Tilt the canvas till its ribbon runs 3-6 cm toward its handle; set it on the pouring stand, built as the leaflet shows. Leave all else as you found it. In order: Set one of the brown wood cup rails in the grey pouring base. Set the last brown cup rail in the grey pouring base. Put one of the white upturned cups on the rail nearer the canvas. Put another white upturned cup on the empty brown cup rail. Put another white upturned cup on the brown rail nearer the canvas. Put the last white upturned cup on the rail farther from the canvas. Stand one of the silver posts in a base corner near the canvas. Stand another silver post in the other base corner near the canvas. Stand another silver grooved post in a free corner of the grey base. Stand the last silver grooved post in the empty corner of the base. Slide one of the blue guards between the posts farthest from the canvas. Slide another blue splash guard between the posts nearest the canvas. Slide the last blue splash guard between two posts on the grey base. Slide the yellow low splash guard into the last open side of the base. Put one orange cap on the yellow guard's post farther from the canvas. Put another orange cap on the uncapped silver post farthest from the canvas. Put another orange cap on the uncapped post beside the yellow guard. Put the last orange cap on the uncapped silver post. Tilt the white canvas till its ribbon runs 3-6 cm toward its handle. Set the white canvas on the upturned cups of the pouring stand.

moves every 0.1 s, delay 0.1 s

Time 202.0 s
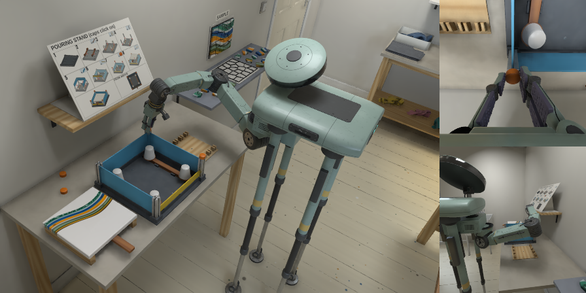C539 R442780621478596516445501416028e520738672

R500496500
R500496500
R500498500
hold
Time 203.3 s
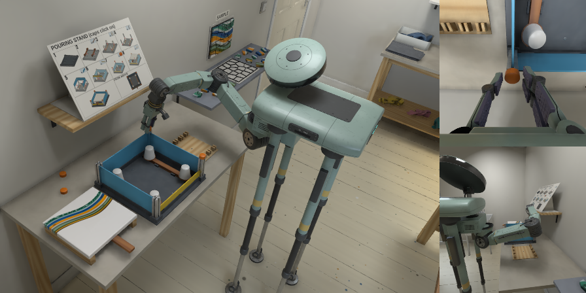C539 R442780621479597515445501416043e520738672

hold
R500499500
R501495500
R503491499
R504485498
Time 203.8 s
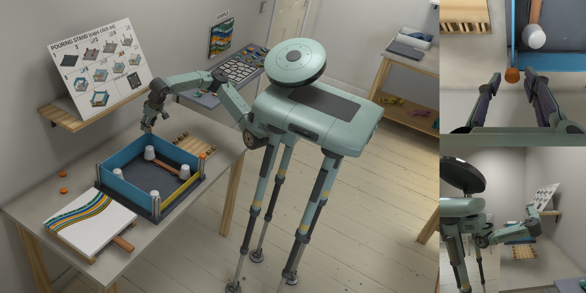C539 R442779621479597515445502416046e520738672

R504481496
R506481494501501500500
R507484493501502500500
R509490490502503501500
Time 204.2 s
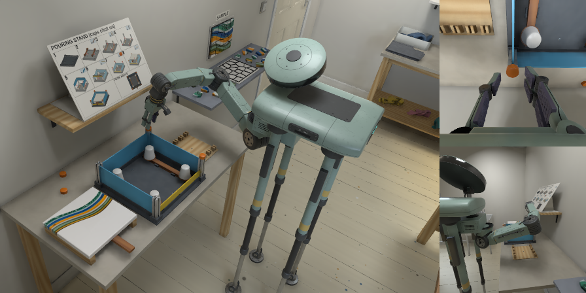C539 R444772620479596516445502417046e521734670

R509497488503505501500e497495495
R504501491503505501500
R498503496501504500500
R498503499500502500500
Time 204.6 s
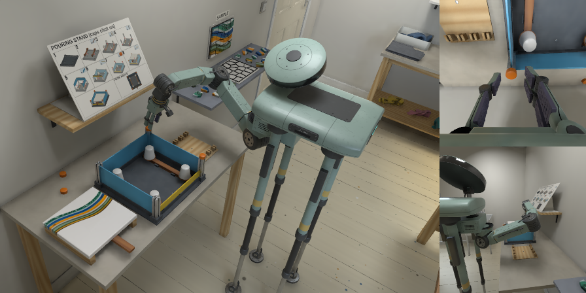C539 R447769615478595521440504420046e520731668

hold
hold
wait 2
B500501500
B499505500
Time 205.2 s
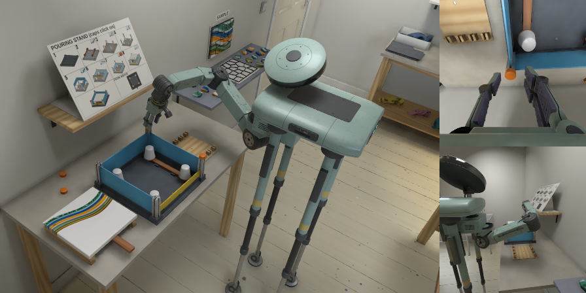C539 R447770615479595521438504421046e519731668

B498510500
B497514500
B496518500
B495521500
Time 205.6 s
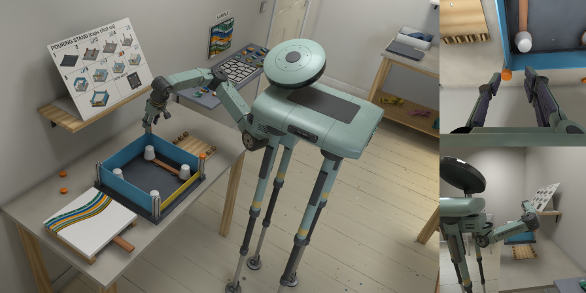C539 R445770612479595521438504421046e518731664

B494525500
B494527500
B494530500
B493534499
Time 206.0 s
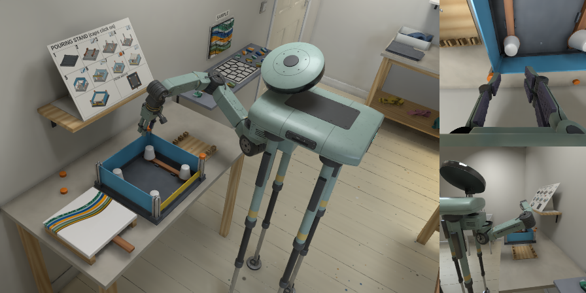C539 R442770601479595521438504421046e514731654

B492536499
B492538500
B492539500
B491542500
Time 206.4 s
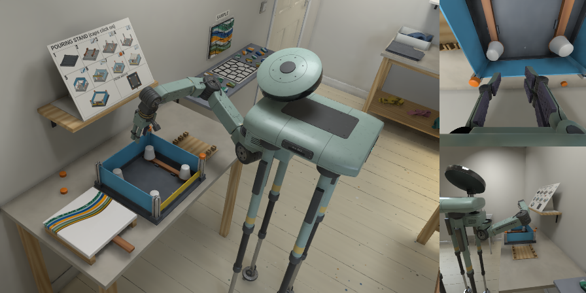C539 R436770587479595521438504421046e509731639

B490543500
B490544500
B491543500
B491544500
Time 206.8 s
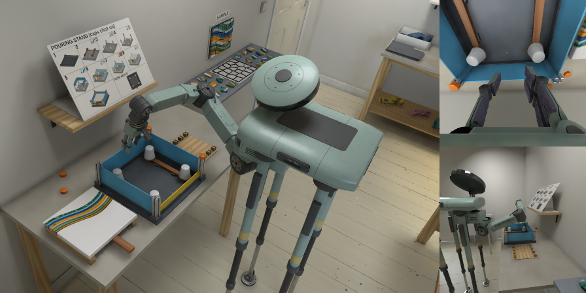C539 R430770569479595521438504421046e502731621

B491544499
B491542499
B491541500
B491540500
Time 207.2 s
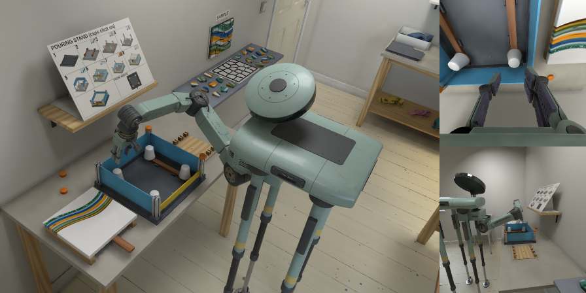C539 R423770551479595521438504422046e495731603

B491539500
B492537500
B493535500
B493531500
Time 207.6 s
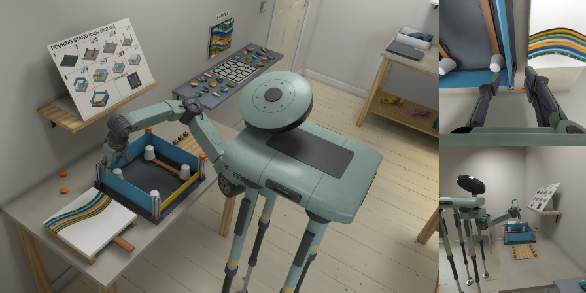C539 R417770534479595521438504422046e489731587

B494528500
B495525499
B495522499
B496518500
